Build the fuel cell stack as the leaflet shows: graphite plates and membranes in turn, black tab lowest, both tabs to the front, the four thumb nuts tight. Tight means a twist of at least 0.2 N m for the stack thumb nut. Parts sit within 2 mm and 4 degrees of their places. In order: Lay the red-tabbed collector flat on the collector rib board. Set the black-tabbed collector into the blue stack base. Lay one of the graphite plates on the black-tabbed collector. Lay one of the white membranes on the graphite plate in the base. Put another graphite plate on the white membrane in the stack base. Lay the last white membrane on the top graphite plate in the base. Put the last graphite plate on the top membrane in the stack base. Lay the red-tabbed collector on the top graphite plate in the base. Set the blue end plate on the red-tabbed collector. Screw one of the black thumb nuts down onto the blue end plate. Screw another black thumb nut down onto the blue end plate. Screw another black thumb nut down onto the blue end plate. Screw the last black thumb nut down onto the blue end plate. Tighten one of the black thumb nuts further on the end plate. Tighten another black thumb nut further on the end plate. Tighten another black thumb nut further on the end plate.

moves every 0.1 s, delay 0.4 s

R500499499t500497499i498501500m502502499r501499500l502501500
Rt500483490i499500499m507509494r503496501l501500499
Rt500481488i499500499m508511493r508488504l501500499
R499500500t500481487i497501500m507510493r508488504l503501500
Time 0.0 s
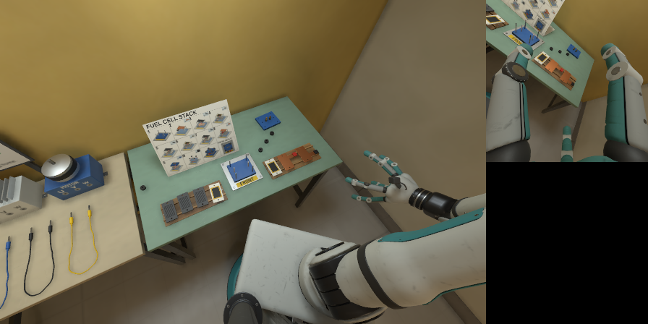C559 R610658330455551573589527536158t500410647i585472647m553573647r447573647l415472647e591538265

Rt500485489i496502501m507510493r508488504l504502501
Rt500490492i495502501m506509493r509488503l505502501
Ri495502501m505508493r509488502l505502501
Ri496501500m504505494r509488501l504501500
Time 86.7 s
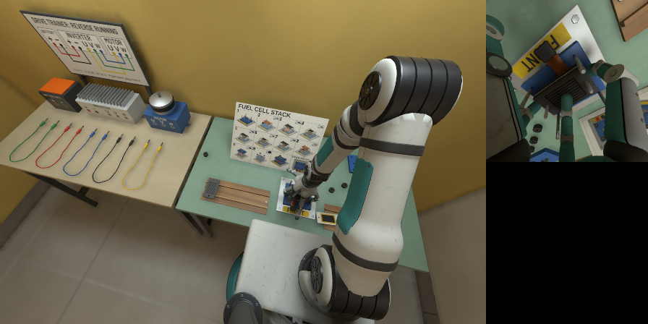C559 R566714336502600508525491596144t500381627i556483647m569595629r502496636l444484647e562552310

Ri513496499l487496499
Ri510496499l490496499
Ri503498500l497498500
Ri499499500l500499500
Rl502500500
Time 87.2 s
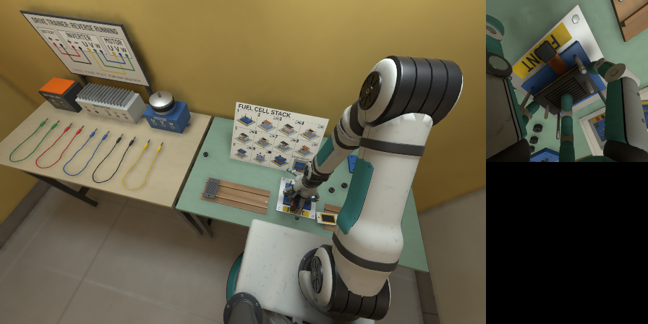C559 R566714336502600509525491596144t500381627i562481648m569595629r502496636l438481648e562552310

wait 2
R501495499
R501488498
R502475497
R504465496499499501500
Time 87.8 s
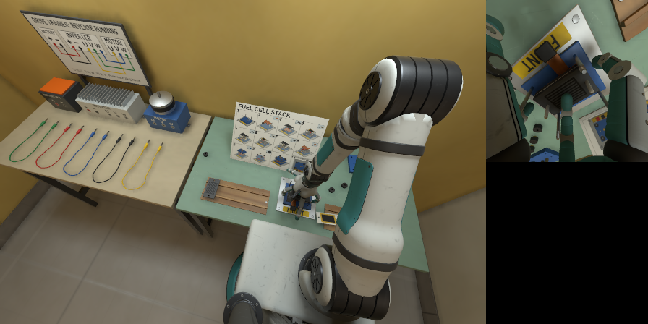C559 R566714336502600509525491596144t500381627i568478647m569595629r502496636l431478647e562552310

R509463494499497501500
R514468490498495501500
R521480485497494500500
R526492482497495500500
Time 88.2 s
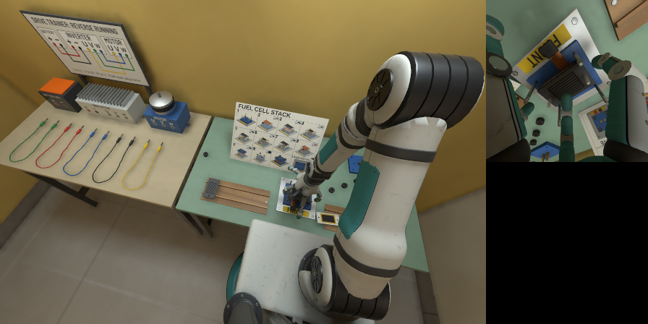C559 R566707335502600509525491596144t500381627i568478647m569595629r502496636l431478647e561548305

R528498480497495500500
R528499481497495500500
R523500484497495500500
R517500487498495500500
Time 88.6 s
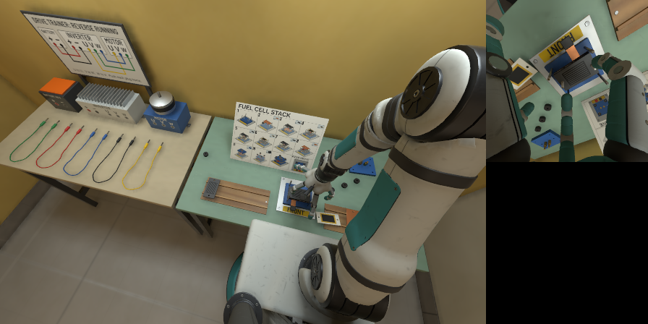C559 R573696331500600506518494598144t500381627i568478647m569595629r502496636l431478647e563539292

R511501492498496499500
R506502496
hold
R500500499500499500500
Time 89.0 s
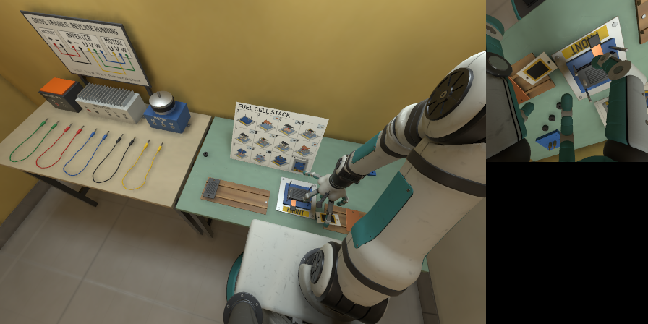C559 R583696324499600502510498599144t500381627i568478647m569595629r502496636l431478647e569538289

hold
R500499499500500500500
R501499499
Ri496501500m500499500l504501500
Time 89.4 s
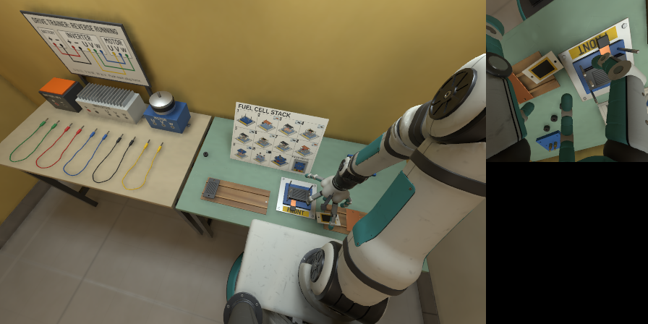C559 R586696322500600500508500600144t500381627i568478647m569595629r502496636l431478647e571539289

Rm493491508
Rm493490509
Rm492490508l502500500
Rm492490507
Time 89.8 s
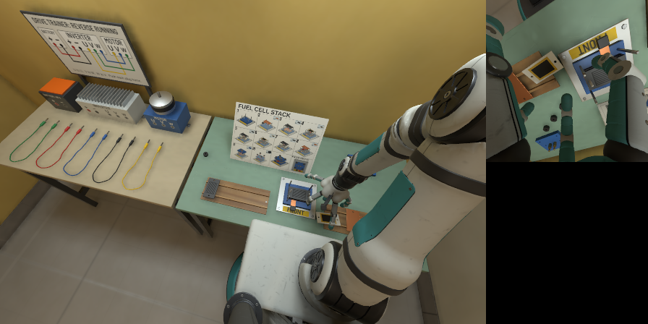C559 R586696322500600500507500600144t500381627i568478647m569595629r502496636l432478647e571539289

Rm492489507
Rm492489506
Rm492489506
Rm492489505
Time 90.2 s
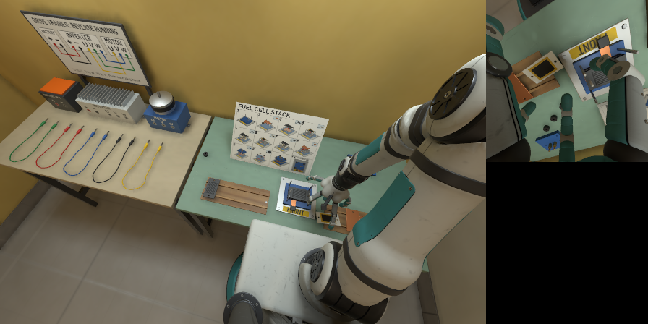C559 R586696322500600500507500600136t500381627i565479647m561584638r502496636l435479647e571539289

Rm492489504
Rm492488504
Rm492488503
Rm492488502
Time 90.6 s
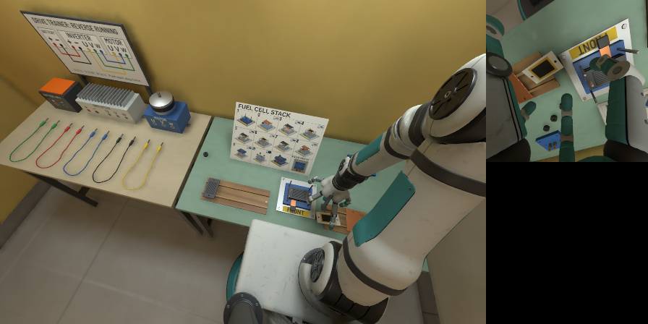C559 R586696322500600500507500600125t500381627i565479647m552571646r502496636l436479647e571539289

R501501498m491488502
R507506495497500501500m491489501
R514511491493500501500m491489500
R519516489491500501500m492488499
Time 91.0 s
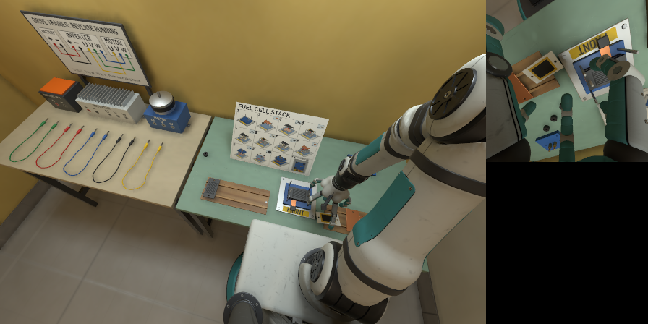C559 R586696322500600500507500600114t500381627i565479647m542557650r502496636l436479647e571539289

R520518489490500501500m492488499
R517521489489500502500m492489498
R512523489490500501500m492489497
R507523491492500501500m492489497
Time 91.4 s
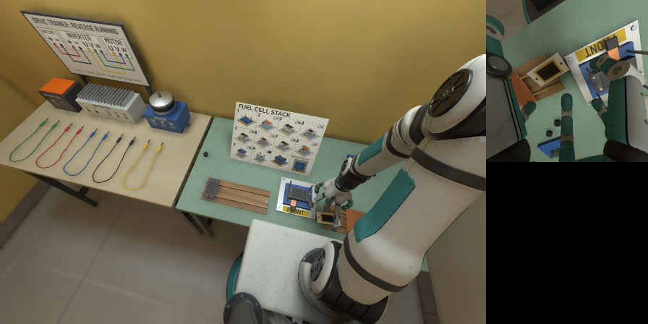C559 R589700320499600494507507600102t500381627i565479647m531544651r502496636l436479647e574541292

R503520493495500500500m492489496
R501512495m492489496
Rm493490495
Rm493491496
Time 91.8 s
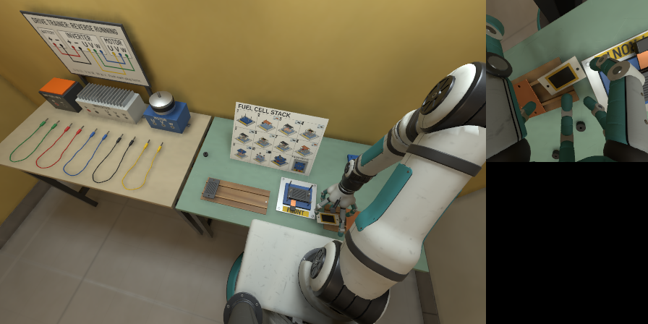C559 R595709315496598479507522597091t500381627i565479647m522530649r502496636l436479647e582550301

Rm494492496
Rm495493497
Rm495493497
Rm495493497
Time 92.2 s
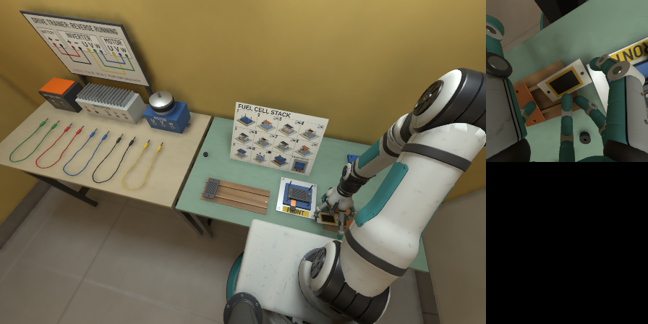C559 R596714313496597476507525597082t500381627i565479647m514519645r502496636l436479647e585555305

Rm495493496
R500500498500501500500m495492495
R500505496504503499500m494492495
R500510495508504498500m494492495
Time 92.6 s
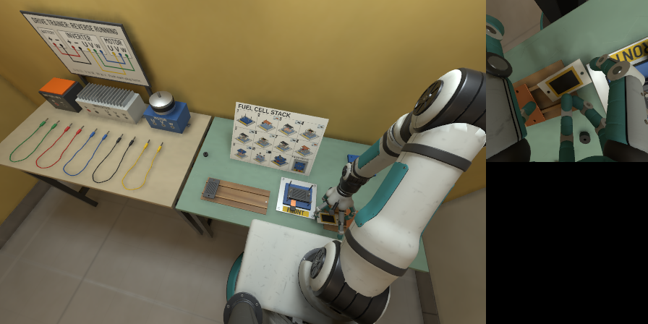C559 R596714314496597476507525597075t500381627i565479647m507510641r502496636l436479647e585555305

R500512494508504497500m494492494
R500513494507504497500m494492494
R500512496m494492493
R500510497
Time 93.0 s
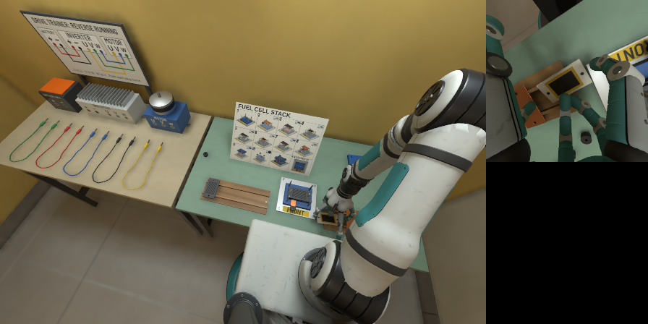C559 R596715313497598479510521597073t500381627i565479647m505506640r501493635l436479647e585555305

R500506499m493492493
hold
hold
hold
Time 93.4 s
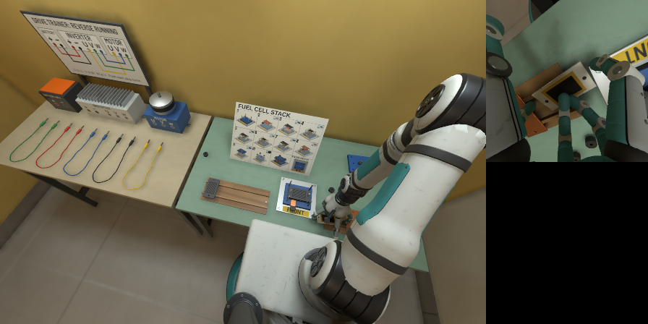C559 R596721312499599487514513598073t500381627i565479647m504505640r500492635l436479647e588558306

Ri487505500m493492493l513504500
hold
Ri487505500l513504500
Ri487504499m493492492l511504500
Ri487504499l513504499
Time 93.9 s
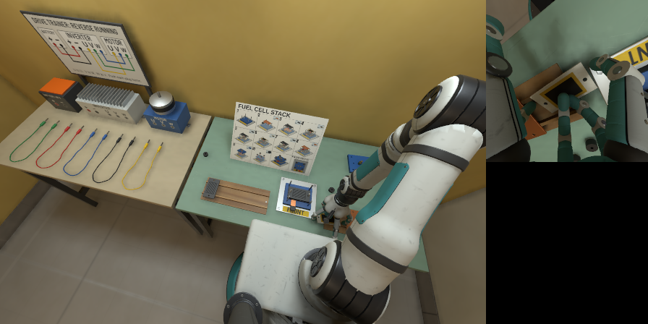C559 R596722312499599487514513598073t500381627i564479647m504504639r500491634l436479647e589559307

hold
R500500499i488503499l513502498
hold
Rl512501499
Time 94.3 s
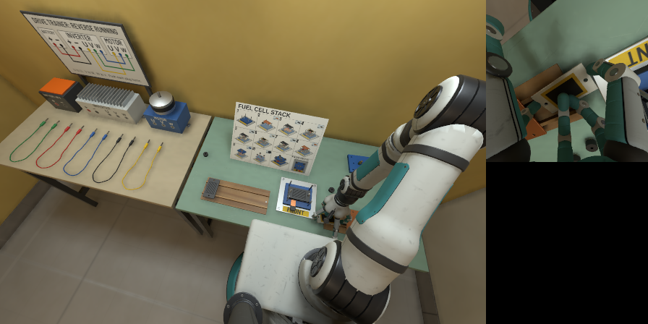C559 R596722312499599487514513598073t500381627i556482647m503504639r499491634l445483647e589559307

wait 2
R500498499
R500497499
R500495499
R500492499
R500490500
R500487500501500500500
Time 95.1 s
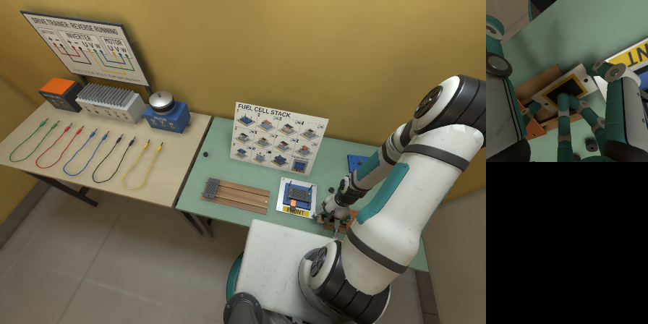C559 R596722311499599487514513598073t500381627i556484647m503504639r499491634l445484647e589559307

R497476502502501500500
R492465505504502500500
R484460511505502499500
R478464517506502499500
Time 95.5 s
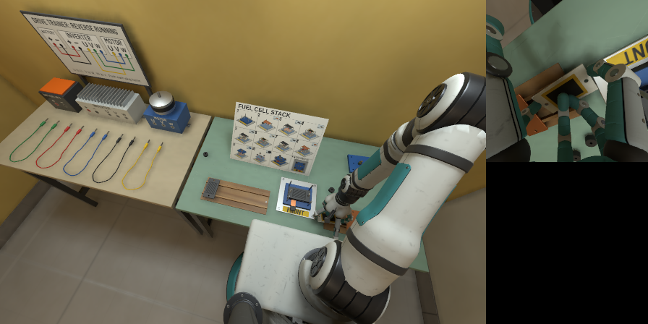C559 R596719311499599487514513598073t500381627i556484647m503504639r499491634l445484647e588557305

R471476523506503500500
R466489527506503500500
R464496529507502500500
R465499529507502499500
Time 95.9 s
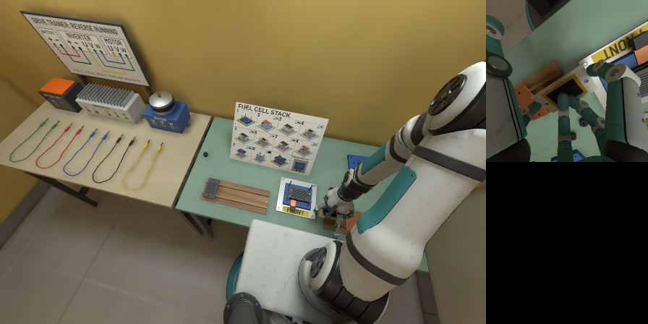C559 R592706315500600492517508598073t500381627i556484647m503504639r499491634l445484647e579545296

R469500525507503499500
R474500521507503500500
R482501514506502500500
R489503507505502500500
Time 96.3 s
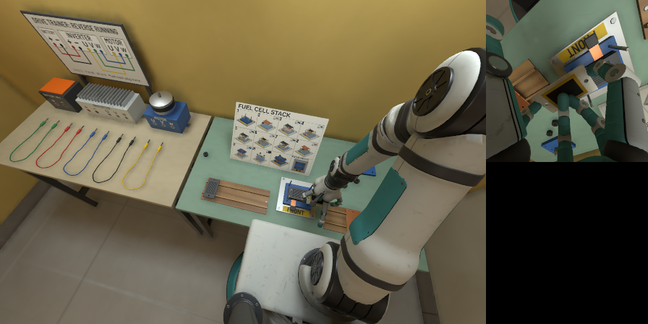C559 R579699326501600502520498598073t500381627i556484647m503504639r499491634l445484647e568541294

R495506503503501500500
R498506500
R500504499
hold
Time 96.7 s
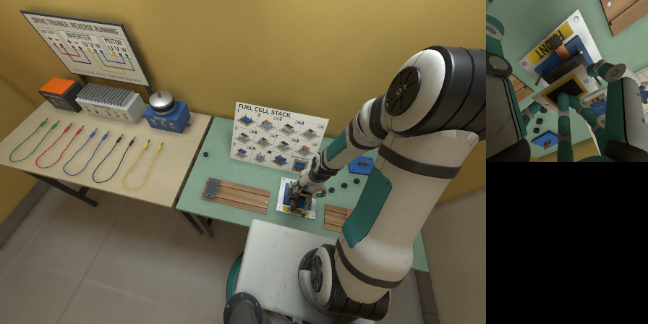C559 R568700336503599511524489596073t500381627i556484647m503504639r499491634l445484647e561541296

hold
hold
hold
R501502499497499500500
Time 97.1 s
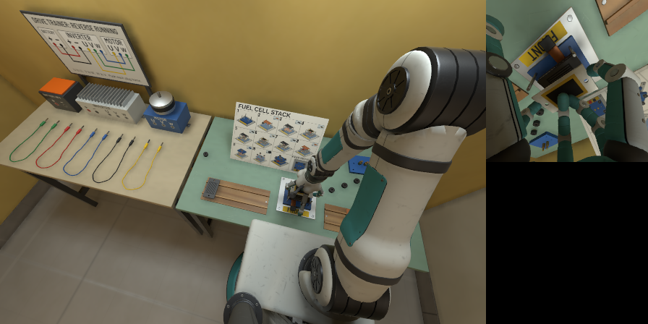C559 R566702337503599513525487596073t500381627i556484647m503504639r499491634l445484647e560543299

R501504499494498500500
R500505500495499501500
R500505499
R501505499
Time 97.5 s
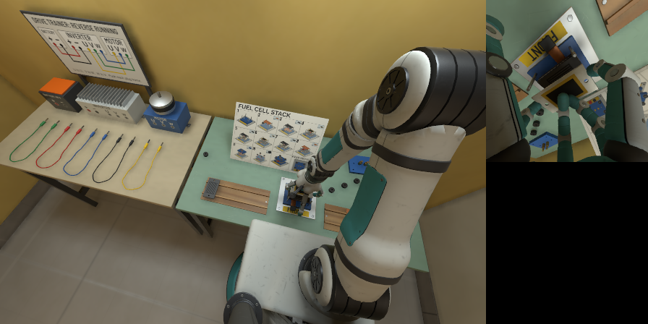C559 R566702337503599513525487596073t500381627i556484647m503504639r499491634l445484647e560543299

R501505498
R501504499
R501504499
R501504499
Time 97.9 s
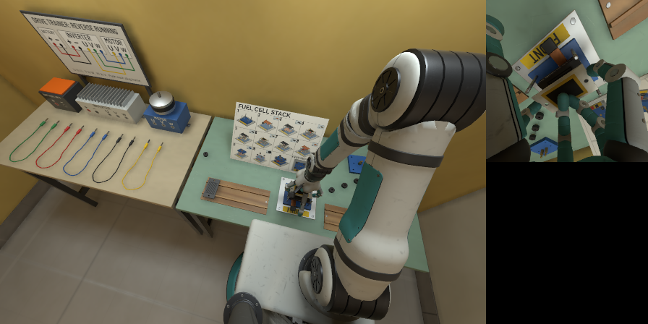C559 R566705337502600507524493597073t500381627i556484647m503504639r499491634l445484647e560545302

R500504498
R500502498
hold
hold
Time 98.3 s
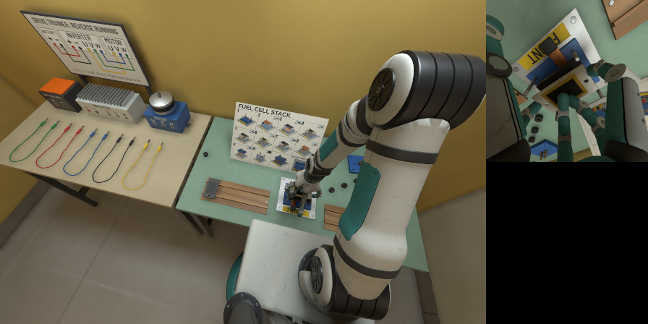C559 R566707337502600507523493597073t500381627i556484647m503504639r499491634l445484647e561547304

R501504499
R501509499
R501511499
R501509499
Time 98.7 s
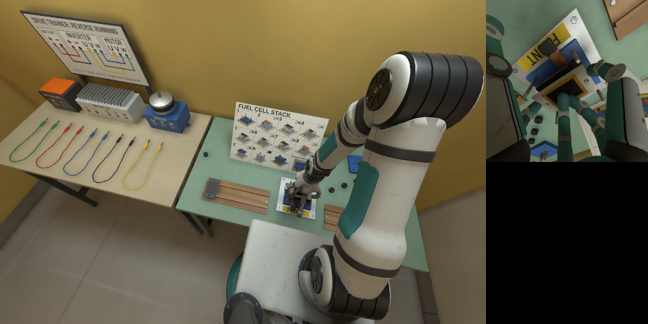C559 R566708337502600507524493597073t500381627i556484647m503504639r499491634l445484647e561547305

R500505499
hold
hold
hold
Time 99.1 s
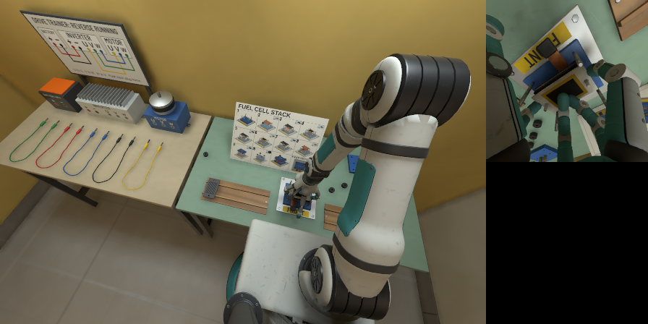C559 R566712337502600507524493597073t500381627i556484647m503504639r499491634l445484647e561550308

Ri513496499l487496499
hold
Ri513496499l487496499
Ri508496500l491497500
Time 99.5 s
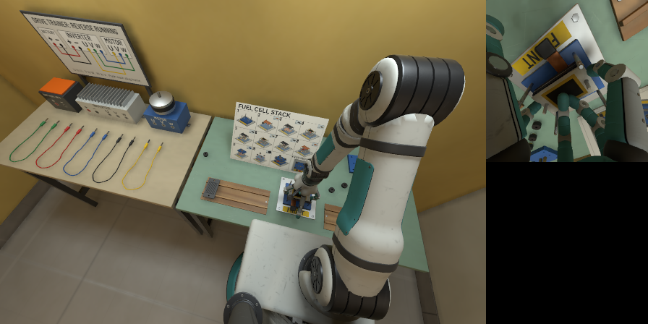C559 R566713337502600507524493597073t500381627i556484647m503504639r499491634l445484647e561551309

Ri502498500l497498500
R501500499i499499501l500499501
Rl502499500
hold
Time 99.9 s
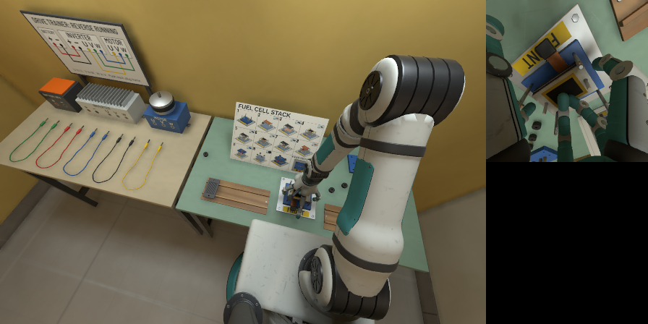C559 R566713337502600507523493597073t500381627i569480646m503504639r499491634l433480646e561551309

Ri499499500
hold
hold
R503496499496500500500
R502492499493500502500
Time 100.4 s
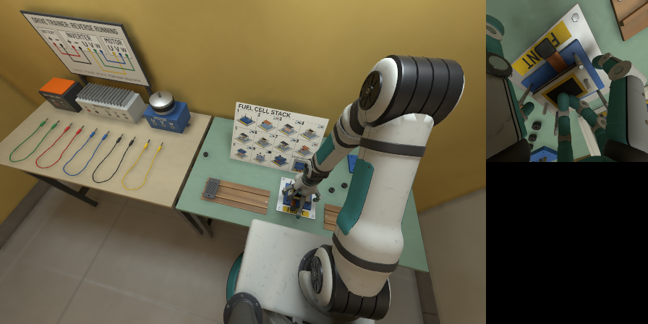C559 R566713337502600507524493597073t500381627i568478647m503504639r499491634l432478647e562551310

R499489500495498503500
R496486500498496502500
R490477498500493500500
R482470498500489500500
R473473498500487500500
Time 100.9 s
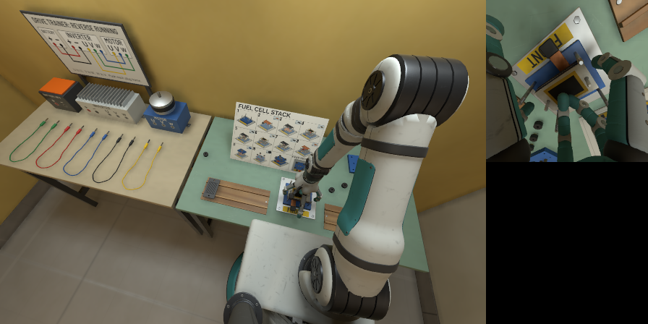C559 R566711337500600501523499597073t500381627i568478647m503504639r499491634l432478647e562551309

R465483498500487500500
R460492499500487500500
R458497499500487500500
R459499499500487501500
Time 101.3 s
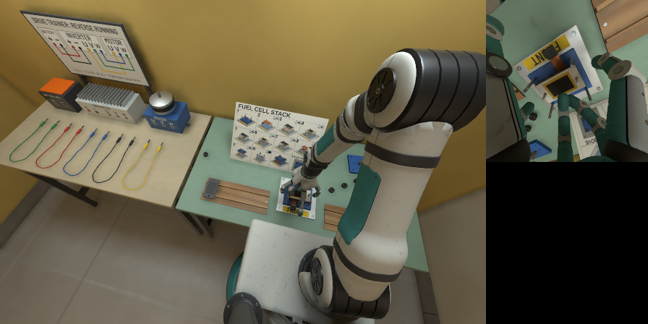C559 R560701337500600500511500599073t500381627i568478647m503504639r499491634l432478647e558544301

R463499498500487501500
R471499498500487501500
R479499499500488501500
R488501499500491501500
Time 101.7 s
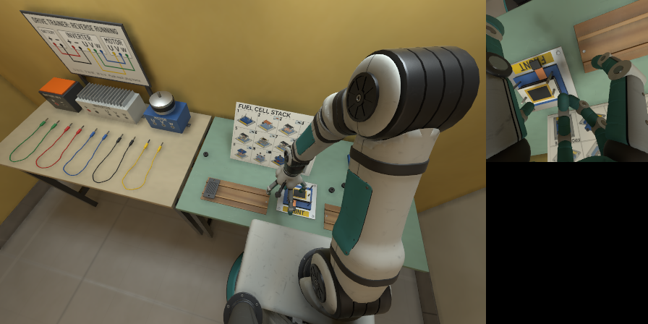C559 R543698337501600500491500600073t500381627i568478647m503504639r499491634l432478647e549541297

R494502499500495501500
hold
R500500499500499500500
hold
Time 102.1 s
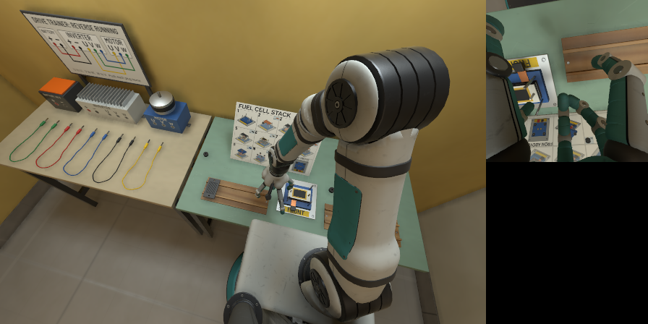C559 R531698337500600500473500596073t500381627i568478647m503504639r499491634l432478647e542542297

hold
Rm503505504
Rm503505501
Rm504507503
